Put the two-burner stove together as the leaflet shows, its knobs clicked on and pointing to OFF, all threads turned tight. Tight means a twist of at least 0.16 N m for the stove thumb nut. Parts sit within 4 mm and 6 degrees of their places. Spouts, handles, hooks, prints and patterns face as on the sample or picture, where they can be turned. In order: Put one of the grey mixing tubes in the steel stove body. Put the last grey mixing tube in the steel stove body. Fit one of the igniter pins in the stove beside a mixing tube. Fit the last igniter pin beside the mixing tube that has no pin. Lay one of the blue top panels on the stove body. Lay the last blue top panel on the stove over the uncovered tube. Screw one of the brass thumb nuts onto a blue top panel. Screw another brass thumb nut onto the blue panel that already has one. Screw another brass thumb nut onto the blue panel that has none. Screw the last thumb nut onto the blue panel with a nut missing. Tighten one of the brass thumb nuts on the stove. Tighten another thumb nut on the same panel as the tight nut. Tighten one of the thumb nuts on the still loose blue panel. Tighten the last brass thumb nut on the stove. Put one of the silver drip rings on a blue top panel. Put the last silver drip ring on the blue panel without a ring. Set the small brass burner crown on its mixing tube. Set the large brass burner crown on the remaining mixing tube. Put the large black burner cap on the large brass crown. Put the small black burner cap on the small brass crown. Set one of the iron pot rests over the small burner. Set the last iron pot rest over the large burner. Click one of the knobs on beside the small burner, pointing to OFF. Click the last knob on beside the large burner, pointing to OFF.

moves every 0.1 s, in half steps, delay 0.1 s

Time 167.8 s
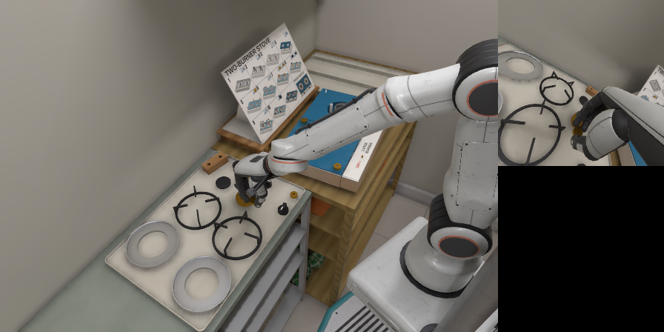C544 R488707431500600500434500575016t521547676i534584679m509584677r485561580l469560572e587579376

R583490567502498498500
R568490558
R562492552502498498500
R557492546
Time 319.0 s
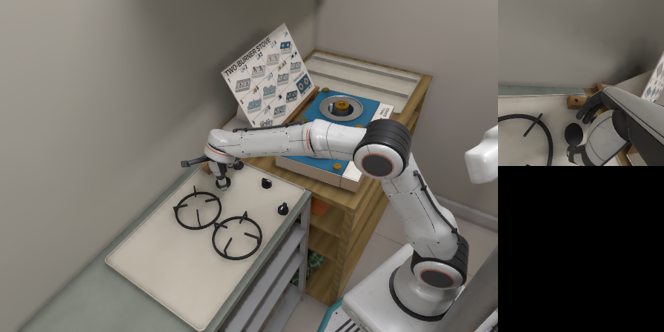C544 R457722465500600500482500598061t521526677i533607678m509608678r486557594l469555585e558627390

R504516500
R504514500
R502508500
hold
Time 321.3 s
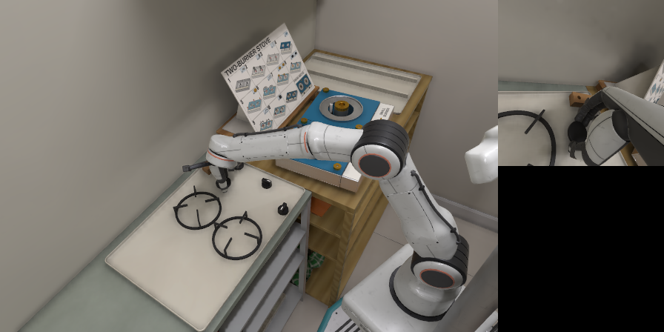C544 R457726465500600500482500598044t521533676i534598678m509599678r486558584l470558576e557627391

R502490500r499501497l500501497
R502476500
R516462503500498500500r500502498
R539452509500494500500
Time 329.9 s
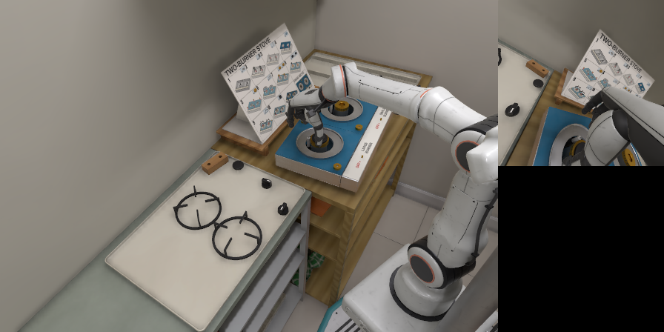C544 R527698489505600505436500577071t521504677i521631678m509562606r486557594l470556584e598613375

R383536482511466491500t500510500i500489500
R381534488514466493500t500509500i500490500
R383534492514466493500t500509500i500489500
R383534494514466495500t500509500i500489500
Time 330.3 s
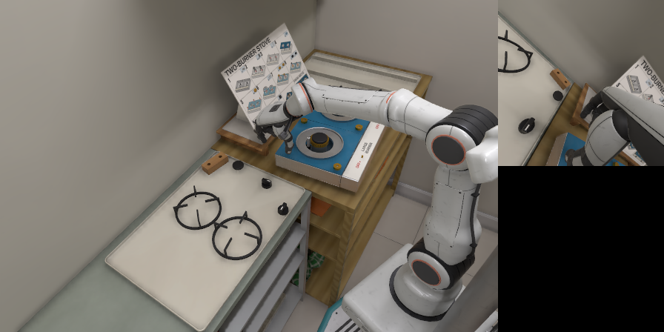C544 R502706486512598516419501558050t521518677i521617678m509562606r486557594l470556584e589615384

R387532496514468497500t500509500i500488500
R404532496514472497500t500499500i500498500
R420532499512476499500t500505499i500493499m500500498r500500498l500500499
R446528500508484501500t500502500i500496500m500501500r499500500l500500501
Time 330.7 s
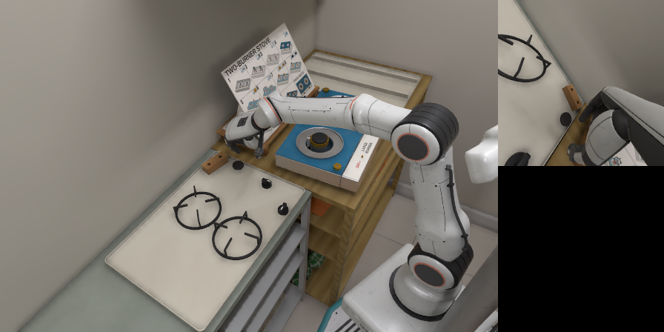C544 R480712485513595527408501540034t521528677i522605678m509562606r486557594l470556584e576620393

R472522500504492502500t500504500m500500501r500500501l500500501
R492512501502496504500t500503500i500497500m500500501r500500501l501500500
Rt501509499i501490498m500500496r500501497l501500497
Rt500501500i499500500m499500500r500500499l501500500
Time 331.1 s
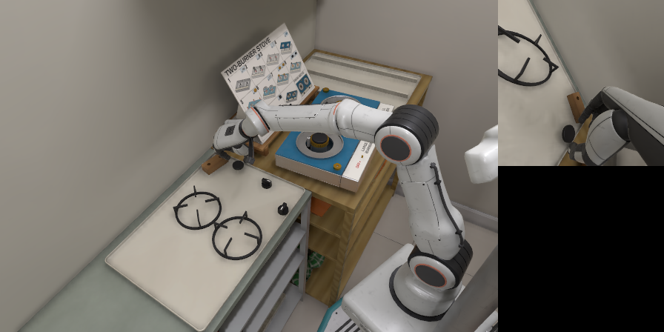C544 R469718485511594533405501530030t521531677i522601678m509562606r486557594l470556585e571622396

Ri499503500m500500501r500500501l500500501
hold
hold
hold
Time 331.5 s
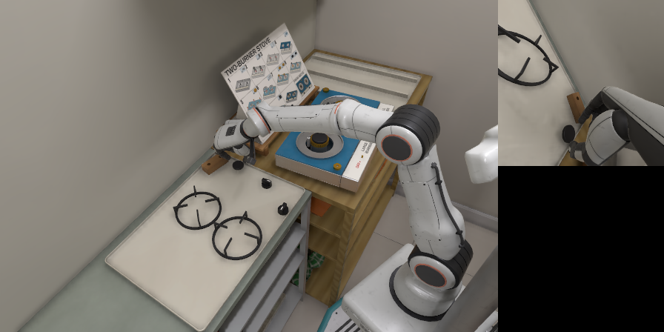C544 R469718485510594533405500530027t521533676i522600678m509562605r486557594l470556584e571622396

R502496502
hold
hold
R504498498
hold
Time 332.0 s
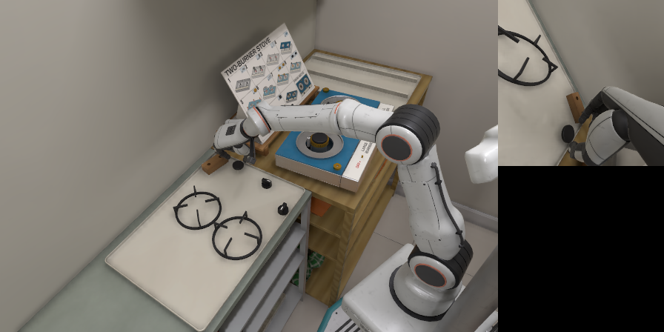C544 R469718486510594533405500530028t521532677i521601678m509562605r486557594l470556585e571622396

hold
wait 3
R502510500500498500500
R502524502502496500500
R502528502
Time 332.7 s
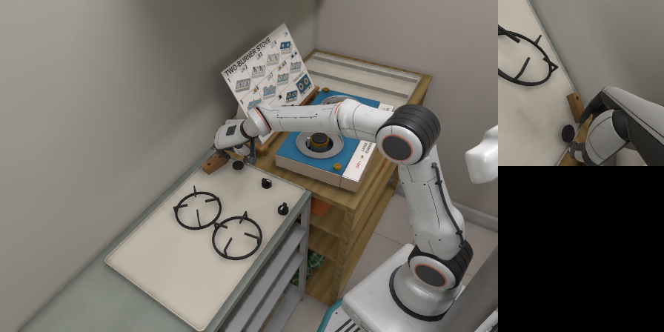C544 R469719485510594533404500529028t521532677i521601678m509562605r486557594l470556585e571622396

R502522500
R504520498
R504518498
R502510500
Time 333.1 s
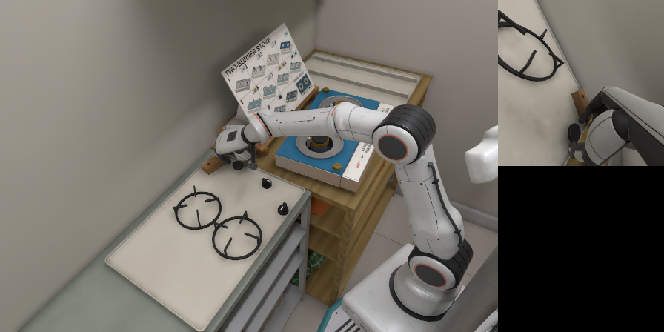C544 R469724486510594534404500528028t521532677i521601678m509562605r486557594l470556585e570623397

hold
hold
R504504500
R504498500498500500500t502499500
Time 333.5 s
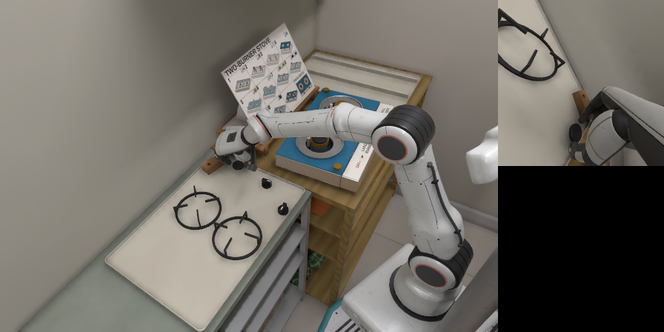C544 R469725485510593534404500529028t520532676i521601678m509562605r486557594l470556585e569623397

R502498500498506500500t502499501
R500498498500510502500
R502500496500508502500
R502502498
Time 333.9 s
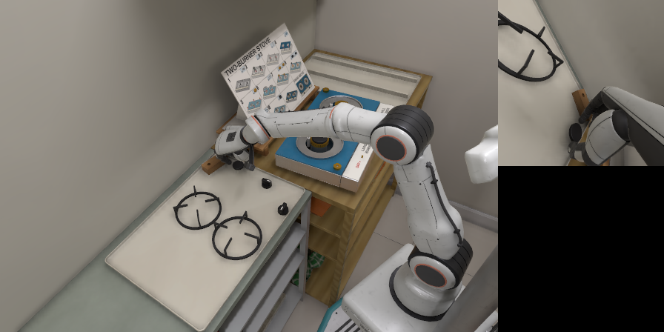C544 R469725485512594533405501532029t522532677i521601678m509562605r486557594l470556585e569623397

R502504500t500500499
R502504500
hold
R502502498t500501500
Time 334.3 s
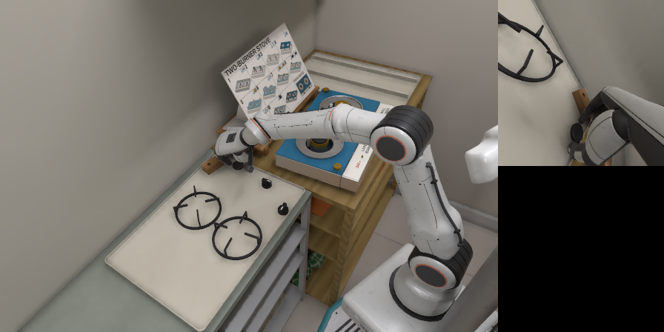C544 R469726485512594532406500534029t522531677i521601678m509562605r486557594l470556585e569624397

Rt500504500i500497500r500500499
Rt501509499i501492499m500500496r500500496l501500497
R502502500t502514498i502487498m500499495l501501496
Rt501511498m500500495r500500496
Rm500500495r500500496l501501496
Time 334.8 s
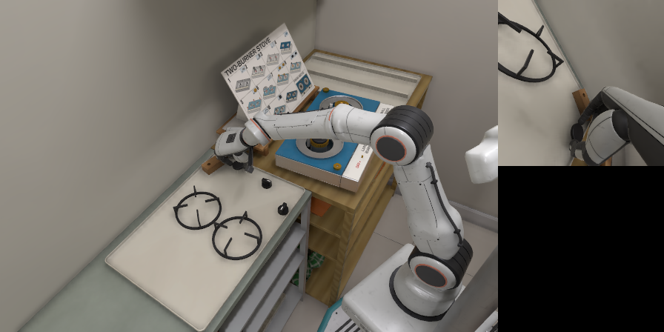C544 R469726485512594533406500534020t521537676i522595677m509561602r486557591l470556582e569623397

Rm500500496r500500496
Rm500500496r500501496l500501497
Rm500500496r500501496l500501497
Ri500494499m500500496r500501496l500501497
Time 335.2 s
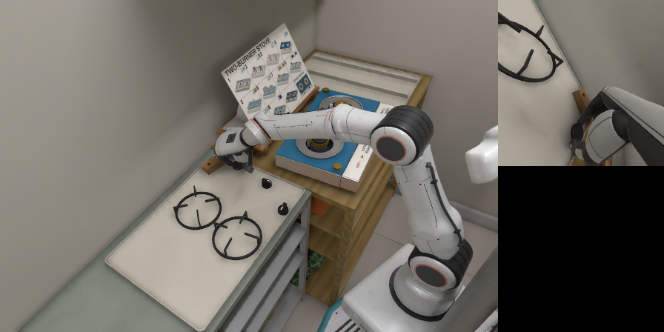C544 R469726485512594533406500534019t521538676i522595677m509561596r486557586l470557578e569623397

Rt501506499m500500496r500501496l500501497
Rm500501497l500501497
Rr499502498
Rm500502498r499502498
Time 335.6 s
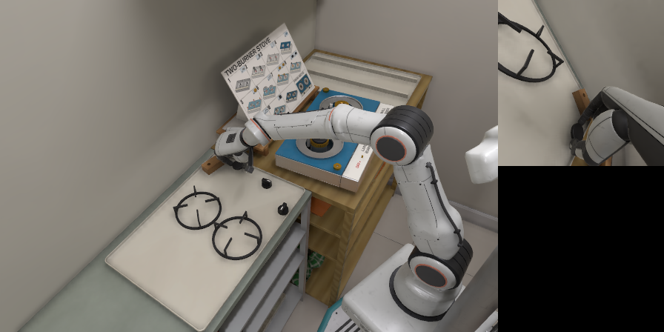C544 R469726485512594533406500534019t521538676i521595677m509562591r486558581l469559573e569623397

R504500500
R504492500
R502482500
R502472500
R502472498
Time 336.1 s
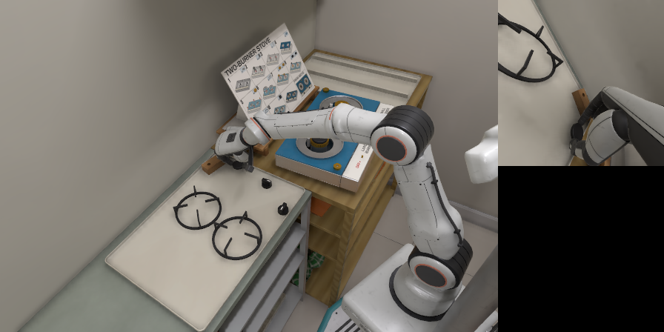C544 R470725485512594532406500534020t522538676i521595677m509564589r486560580l469559573e569623397

R502484500
hold
R502498500
hold
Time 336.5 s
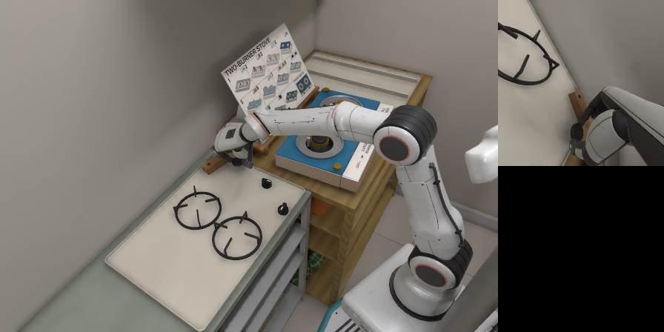C544 R469721485512594533406500534020t522538676i521595677m509564589r486560580l469559573e570623396

R502494498
R504480500
R510464503
R531446512502498500500
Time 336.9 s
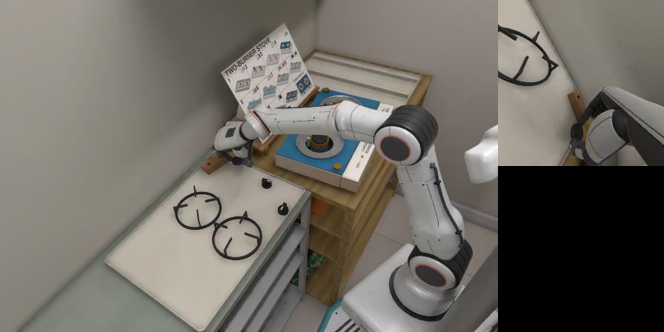C544 R470719485512594533406500534020t522538676i521595677m509564589r486560580l469559573e570622395

R555440520t499507499i501493499r500501499
R584444530500496500500
R605456539498494500500
R617468544498494500500
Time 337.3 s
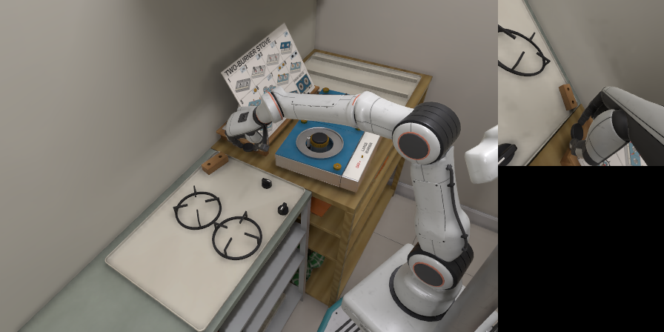C544 R484707491511593534405500531020t521538676i522595678m509564589r486561580l469559572e578619392

R619478546500494498500t500508499i501492499
R618484548500494498500
R618486548498494498500
R618484552498494498500
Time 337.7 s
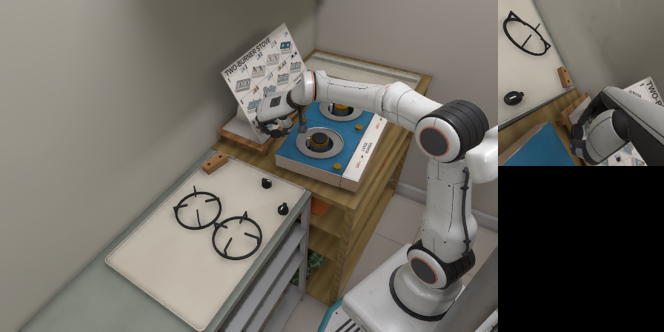C544 R509703501509593534404500526020t521538677i522595678m509564589r486561580l469559572e588616389

R616484554500494498500
R614484558500494498500
R610484563500494498500
R609486567500494498500
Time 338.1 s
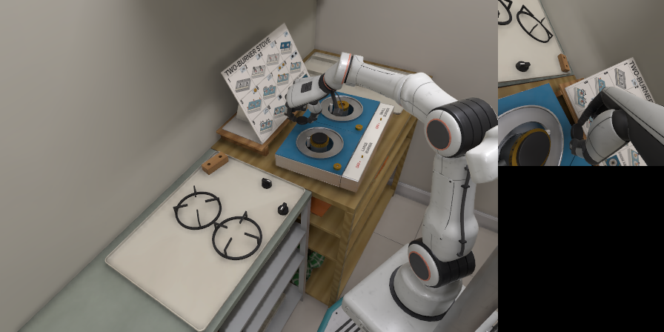C544 R530700512507593535402499522020t520538677i522594678m509564589r486561580l469559572e593616392

R607486569500494498500
R605486571500494498500
R601486569500496498500
R588492562500496498500
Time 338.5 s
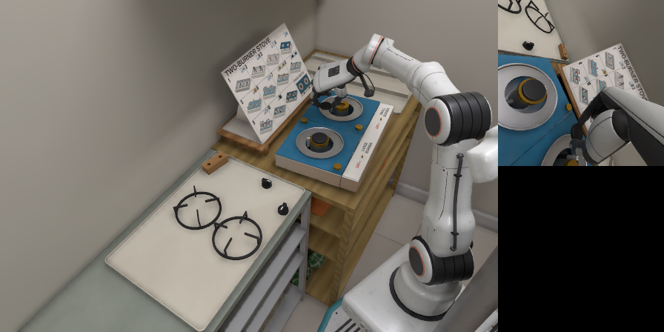C544 R556696529505594535401500516020t520538677i522594678m509564589r486561580l469559572e597619402

R576498553500496498500
R550506535
R531508520502498498500
R513506507
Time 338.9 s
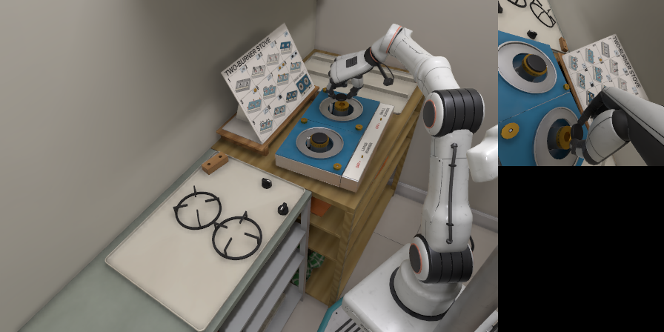C544 R570697539504594534401500513020t520538677i522594678m509564589r486561580l469559572e601625414

hold
hold
hold
Rt502508498i501491498
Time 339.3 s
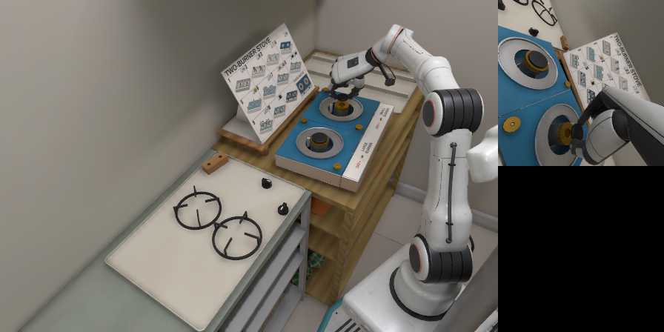C544 R571698540505594535401500513020t520538677i522594678m509564589r486561580l469559572e601625415

hold
R500496496
R498498494
hold
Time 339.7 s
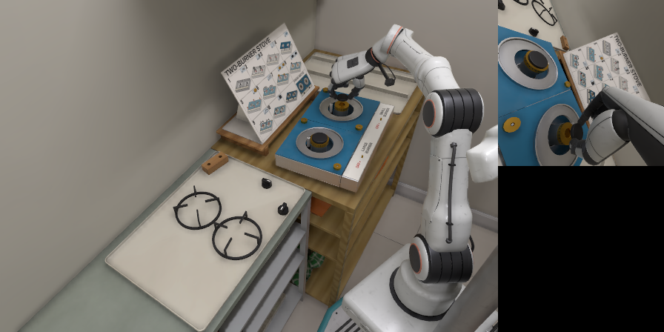C544 R571698540505593535401501513020t522538676i521594678m509564589r486561580l469559572e601625415

hold
R502496498
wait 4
Rt499508499
hold
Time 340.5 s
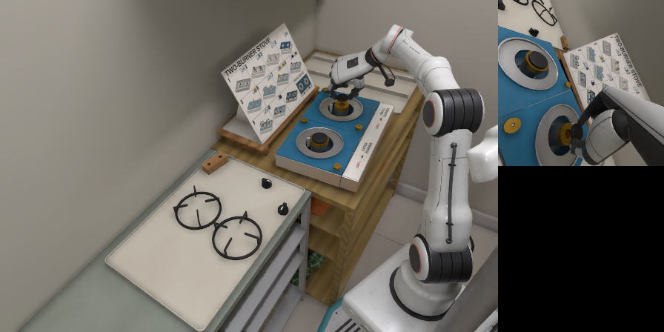C544 R571698540505593535401501513020t522538676i521594678m509564589r486561580l469559572e601625415

hold
hold
R500508498
R502518498502500502500
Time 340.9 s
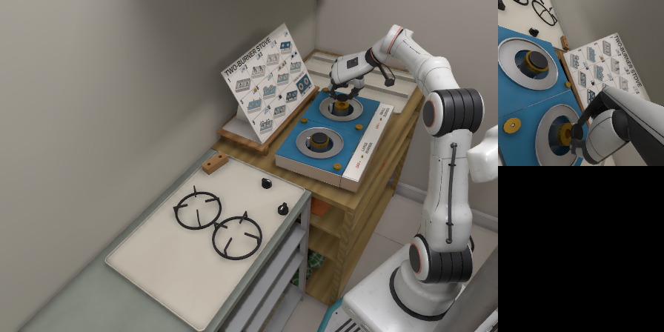C544 R571698540505593535401501513020t521538677i521594678m509564589r486561579l469559572e601625415

R502520498
R502516498
R500514498
R500512496
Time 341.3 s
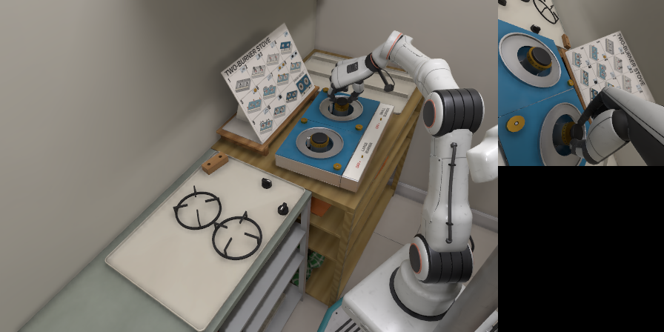C544 R571702540504593536401500513020t520538677i521594678m509564589r486561580l469559572e601625415

R500504496
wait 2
R500498498
Rt501506498i501494498
Rt500502500i500498500
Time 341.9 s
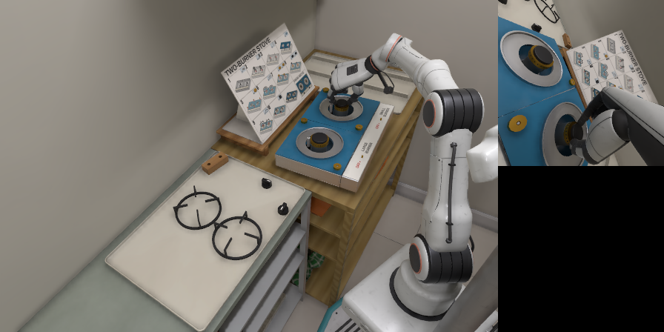C544 R571704540504593536401500513020t520538677i521594678m509564589r486561580l469559572e601625415

Rt500499500i500501500
Rt500499500i500501500
Rt500498500i500502500
Rt500498500i500502500
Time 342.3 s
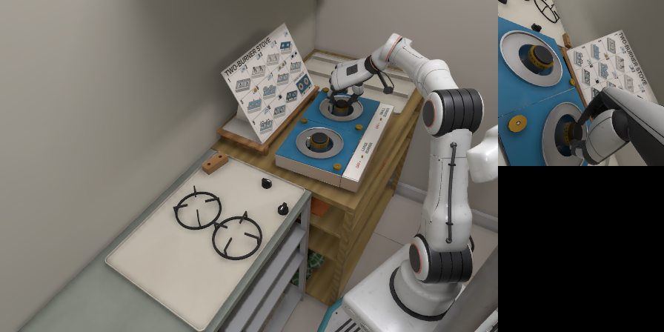C544 R571704540504593536401500513022t521537677i521596678m509564589r486561580l469559572e601625415

Rt500495500i500505500m500499503r500499502l500499502
Rt500493500i500507500m500499508r500496504
Rt501495500m500497510r500498508l501497507
Rm500499510r500499506l501499505
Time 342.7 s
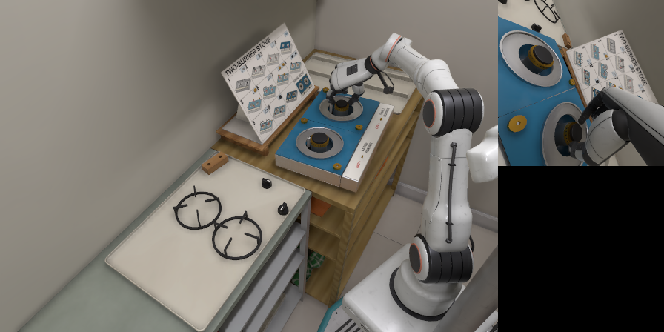C544 R571704540504593536401500513029t520532677i521601678m509563593r486559582l469558574e601625415

Rm499500508r500500504l500499503
Rr500500503l500500502
Rr500500503l500500502
Ri500499500m500500501r500500503l501500502
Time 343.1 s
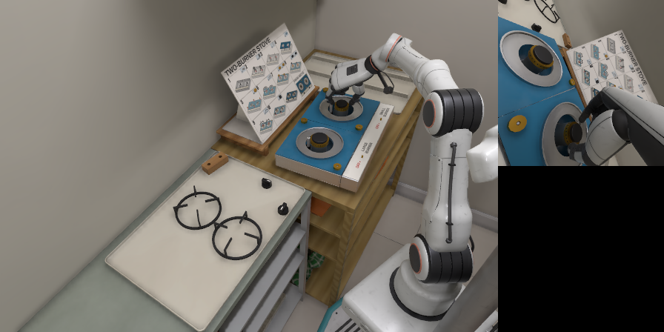C544 R571704540504593536401500513032t521530677i521604678m509561603r486557588l469556579e601625415

R502496498m500500501r500500503l501500502
R502480498r500500503l501500502
R496466494500502500500l500500502
R468464478498508502500l500500502
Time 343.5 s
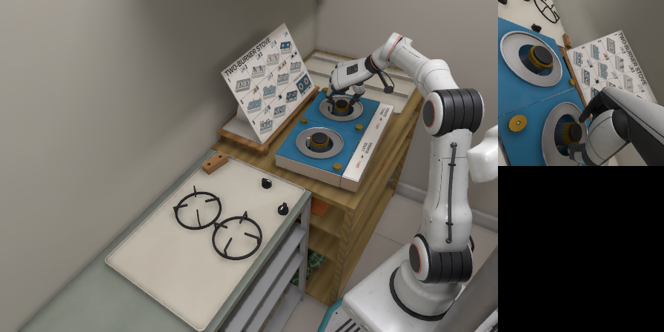C544 R571704540504593536401500513032t521529677i522604678m509561605r486557592l469556582e601625415

R437474458496514502500l500499502
R410484442494520502500l501499501
R397494435494524502500
R393502431494524504500
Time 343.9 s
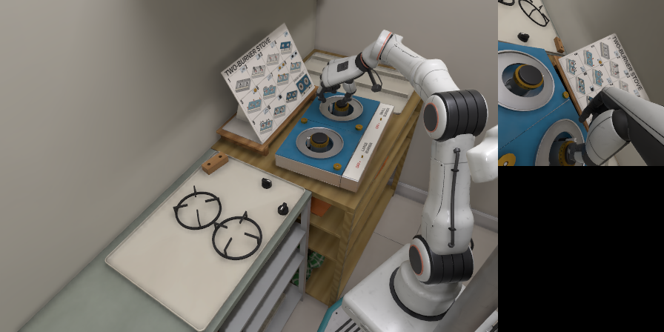C544 R562697534506594533402499520032t521529677i522604678m509561605r486558593l469556584e598621406

R393504429494524506500
R393506431494524506500
R393506431494524506500
R395506429494524506500
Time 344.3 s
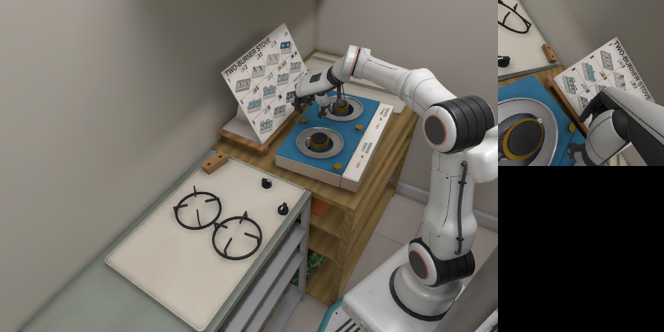C544 R536698517509596527409497541032t521529677i522604678m509561605r486557593l470555584e593617394

R399504429494524506500
R403504428497524508500
R407506430497524508500
R413506428497522508500
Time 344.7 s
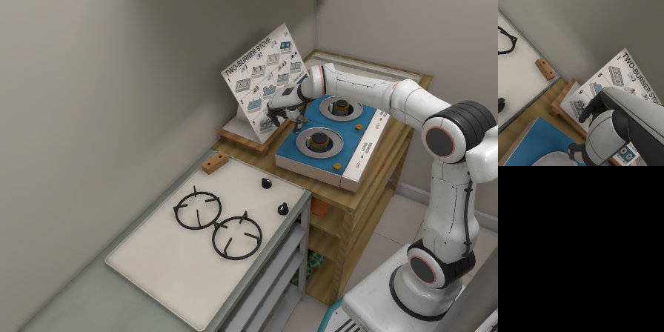C544 R515700503510597522417496555032t521529677i522604678m509561605r486557593l470555584e590615387

R413506428497522508500
R415506424495522508500
R416506419495524508500
R414506416497524508500
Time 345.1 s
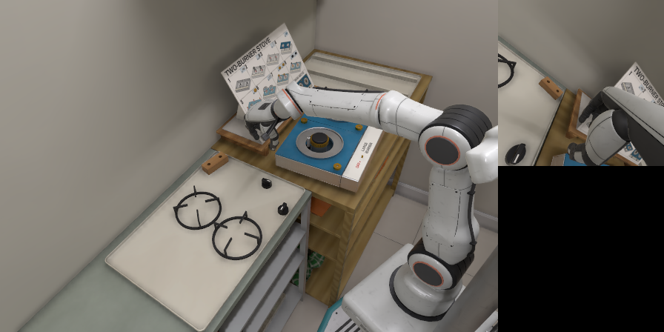C544 R493702485508598517429493571032t521529677i522604678m509561605r486557593l470555584e587615384

R414508412497524508500
R418508409497524508500
R419506405499526508500
R421508403499526508500
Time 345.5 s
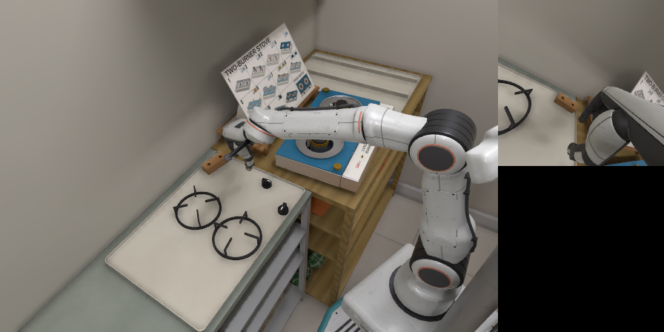C544 R474704466505599514444491583032t521529677i522604678m509561605r486557593l470555584e581616382

R423508405497524508500
R425510405497524508500
R425510405499524508500
R430514409499522508500
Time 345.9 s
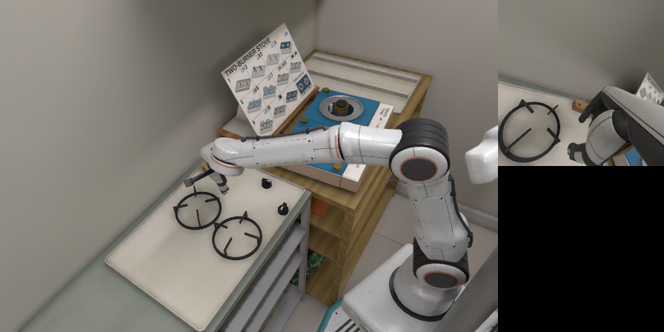C544 R458705447502599513460489591032t521529677i522604678m509561605r486557593l470555584e569619379

R441516422498518506500
R456518441498514506500
R473518462498508504500
R487512481498504502500
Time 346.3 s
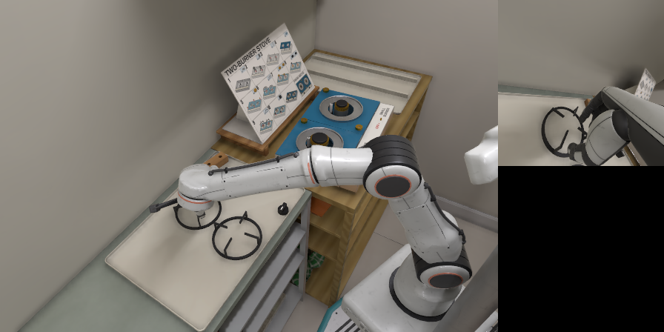C544 R443709428499599513476487596032t521529677i522604678m509561605r486557593l470555584e556625376

R498506494
hold
hold
R502496500
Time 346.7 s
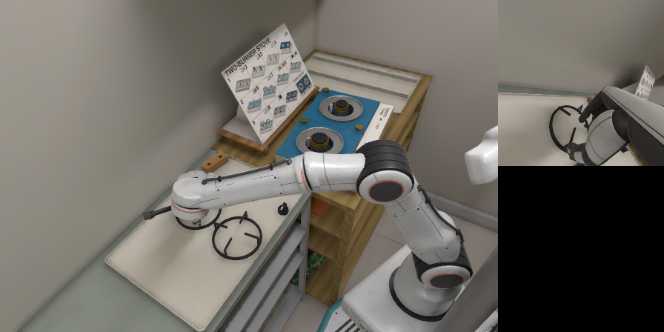C544 R440712424498599512479487597032t521529677i522604678m509561605r486557593l470555584e554626375

hold
hold
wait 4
R504498502
hold
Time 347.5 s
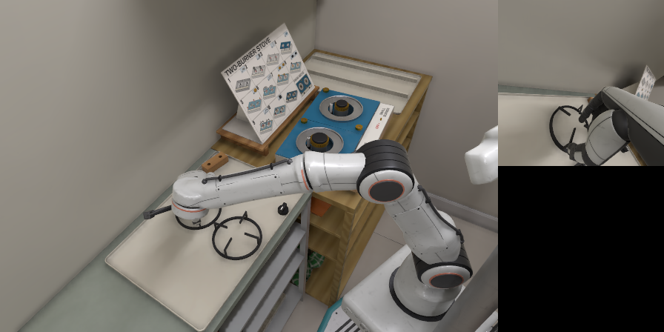C544 R440711424498599512479488597032t521529677i522604678m509561605r486557593l470555584e554626375

R504498502
hold
hold
R504508500
R504520500
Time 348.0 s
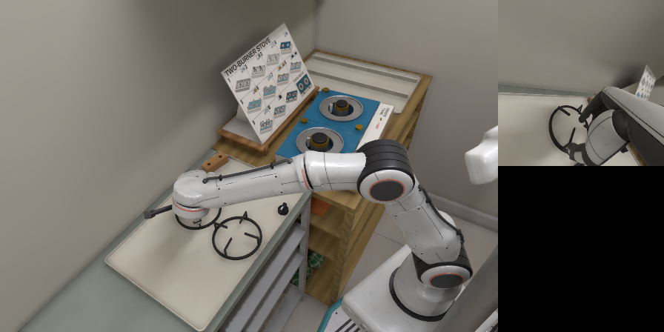C544 R441711425498599512479488597032t521529677i522604678m509561605r486557593l470555584e555626375

R504526500
R502524500
R502520500
R502518500
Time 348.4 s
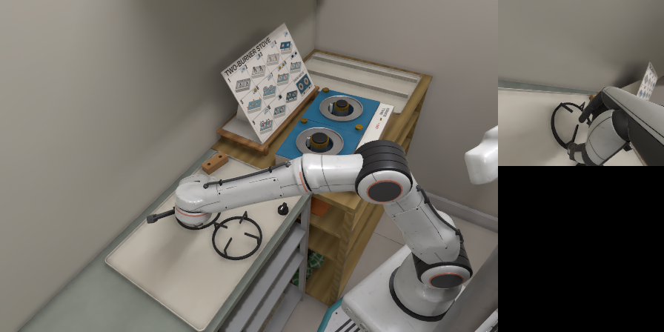C544 R441716425498599512479488597032t521529677i522604678m509561605r486557593l470555584e553627375

hold
R504502500
hold
hold
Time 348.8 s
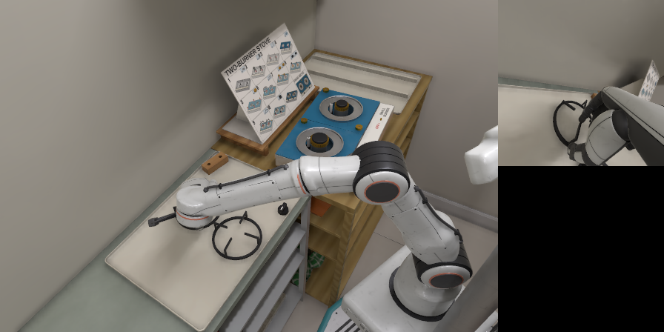C544 R441719425498599512479488597032t521529677i522604678m509561605r486557593l470555584e553627375

Rt500504500i500496500
R502498498t500510500i500490500
R500498498t500505499i500495499
Rt501515496i501484496m500500498r500500498l500501498
Rt503528492i504470491m500500495r500500496l501500496
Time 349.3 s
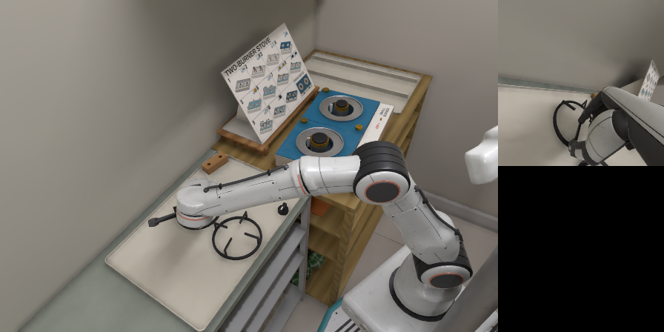C544 R441719425498599512479488597025t521535677i522600679m509561605r486557593l470555584e553627375

Rt504539487i506461487r500500496l501501496
Rm500500495r500500496l501501496
Rt504539487i505461486m500500496r500500496l501501496
R502498500m500500496r500500496
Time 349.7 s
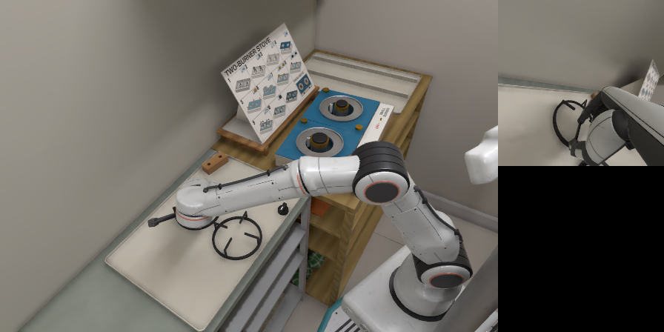C544 R441720424498599512479488597022t522537676i523598678m509561600r486557589l470556580e553627375

Rm500500496r499501496l500501497
Rm500500496r499501496l500501497
Rm501500496r500501496l500501497
Rm501501496r500501497l500501497
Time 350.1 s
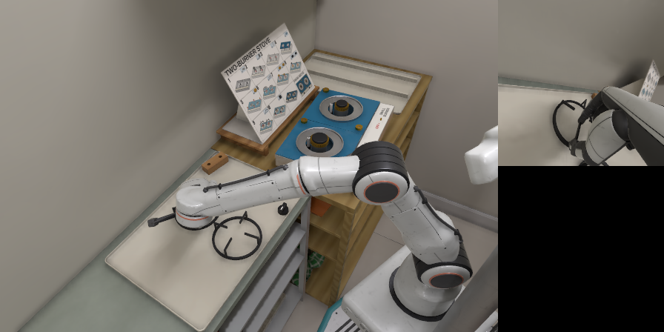C544 R441720424498599512479488597022t521537676i523598678m509562594r486558584l470558575e553627375

hold
Rm500502498r499502498l500501499
R504496500
R504482500
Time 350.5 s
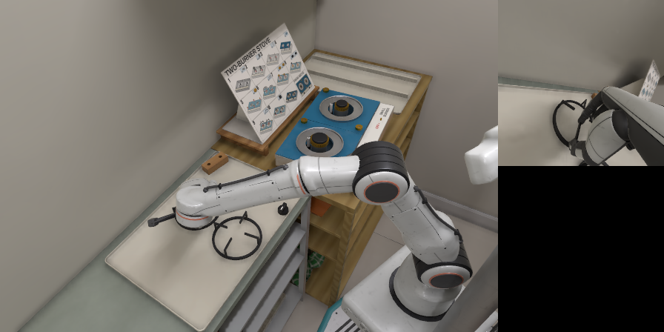C544 R441720424498599512479488597023t521537676i523598678m510563589r486560580l469559573e553627375

R504464502
R515442511
R532430524
R555434540
